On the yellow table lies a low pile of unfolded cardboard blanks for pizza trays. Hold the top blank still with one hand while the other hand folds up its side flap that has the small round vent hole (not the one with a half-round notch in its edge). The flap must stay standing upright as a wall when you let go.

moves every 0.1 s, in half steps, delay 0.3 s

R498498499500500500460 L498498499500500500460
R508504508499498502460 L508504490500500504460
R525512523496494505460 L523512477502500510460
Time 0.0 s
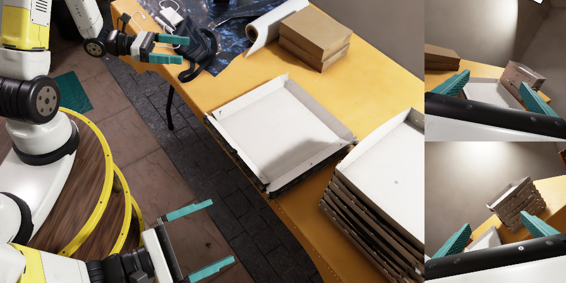C554 R494675321591507540534543416110e407586284 L470679465599507487489478403110e393587469

R543524542494492510500 L541522463506498518500
R557532556491488516460 L556530449505496526460
R564538561489486517460 L560536443506496528460
R564542561489486517460 L561538441507496531460
R564546561488486519465 L560540443507496531460
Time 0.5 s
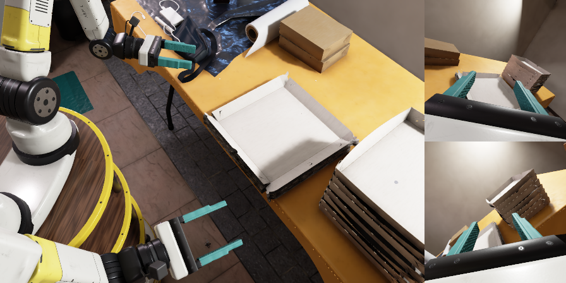C554 R503680330587516546536542417056e413588288 L479683457597520488493479403070e399583463

R563548558488486519500 L559542442507498529464
R560548559489486517500 L558546444507498529500
R559550557489488517500 L555548445507496531500
R550546547489490515500 L546542452505496526500
R536534534493492512500 L533532466503496519500
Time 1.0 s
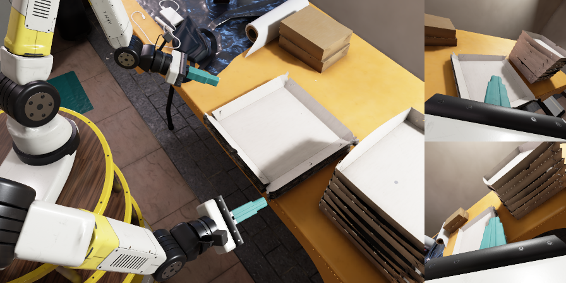C554 R522693347576534555541539418000e425595295 L497696441588547493500485401000e412580450

R527526529494492508500 L526526474504498517500
R526526526494494508500 L523526475505498515500e539504458
R528530527494494508500 L523530475503498514500e553502429
R529534529494492508500 L527534472502498516500e562504409
R531536530494492510500 L529536473504498517500e558510407
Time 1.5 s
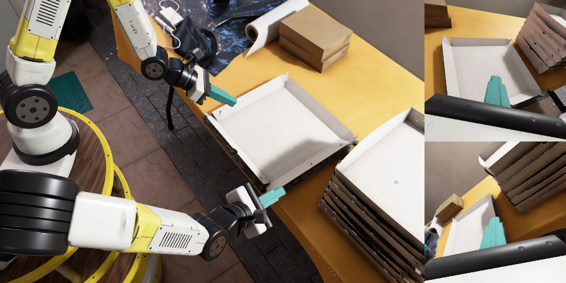C554 R533704357567547558544538419000e434604300 L507706432578563497506489401000e423581440

R534540533493492512500 L529542473505498519500e556518411
R539554542490488513500 L534556471507496525500e563532411
R542564545489488515500 L534570471508496527500e565546416
R537564541492488514500 L527572477507498525500e561552430
R526556532493490512500 L517562485504498521500e550550447
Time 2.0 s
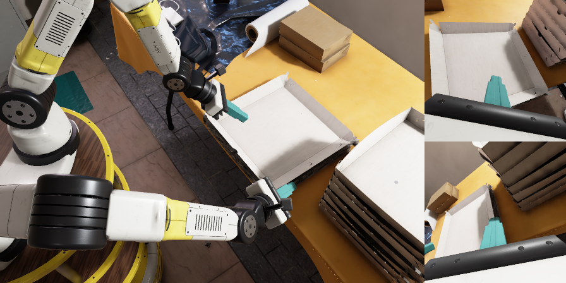C554 R543716367556557560547538420000e443616308 L516718424565576501509494401000e439585417

R513544521492494510500 L509548493504498517500e536540465
R505528513495496507500 L503532499502498510500e525530480
R502512505 L498514499
R498504499
L498498499502500501500
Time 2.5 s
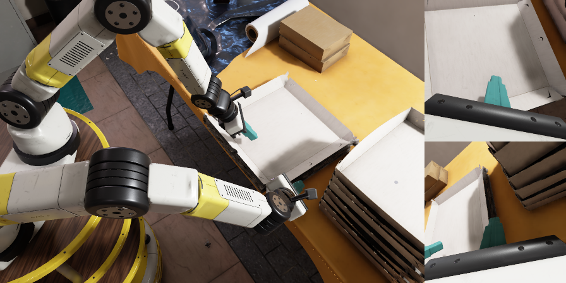C554 R550730375543567560550538422000e451630325 L521734420550586505511499401000e450596405

hold
hold
hold
hold
R496496498 L496496498
